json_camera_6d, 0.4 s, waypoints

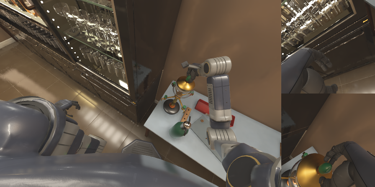R 293 -92 622, 1 51 86, 23 -84 50, 36, tips 15 21 124, 24 72 125, 6 72 125, -10 41 59, -22 41 54. L -410 114 640, 0 50 87, -39 80 -46, 41, tips 15 -19 124, 24 -75 126, 6 -74 126, -10 -40 66, -21 -39 59. Base. Head 12 60. Camera 936, 0 -50 -86
{"right": {"position": [0.293, -0.092, 0.622], "rotation": [-0.974, -0.193, 0.121, 0.227, -0.838, 0.496], "gripper": 0.036, "thumb": [0.015, 0.021, 0.124], "index": [0.024, 0.072, 0.125], "middle": [0.006, 0.072, 0.125], "ring": [-0.010, 0.041, 0.059], "little": [-0.022, 0.041, 0.054]}, "left": {"position": [-0.410, 0.114, 0.640], "rotation": [0.919, 0.339, -0.200, -0.393, 0.797, -0.458], "gripper": 0.041, "thumb": [0.015, -0.019, 0.124], "index": [0.024, -0.075, 0.126], "middle": [0.006, -0.074, 0.126], "ring": [-0.010, -0.040, 0.066], "little": [-0.021, -0.039, 0.059]}, "base": [0.000, 0.000, 0.000], "head": [0.208, 1.042]}

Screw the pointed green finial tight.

{"right": {"position": [0.294, -0.094, 0.623], "rotation": [-0.805, 0.513, -0.299, -0.594, -0.694, 0.407], "gripper": 0.037, "thumb": [0.015, 0.020, 0.124], "index": [0.024, 0.073, 0.125], "middle": [0.006, 0.073, 0.124], "ring": [-0.010, 0.040, 0.064], "little": [-0.021, 0.040, 0.058]}, "left": {"position": [-0.410, 0.113, 0.641], "rotation": [0.919, 0.338, -0.201, -0.394, 0.797, -0.459], "gripper": 0.041, "thumb": [0.015, -0.019, 0.124], "index": [0.023, -0.075, 0.126], "middle": [0.006, -0.074, 0.126], "ring": [-0.010, -0.041, 0.066], "little": [-0.021, -0.039, 0.059]}, "base": [0.000, 0.000, 0.000], "head": [0.210, 1.042]}
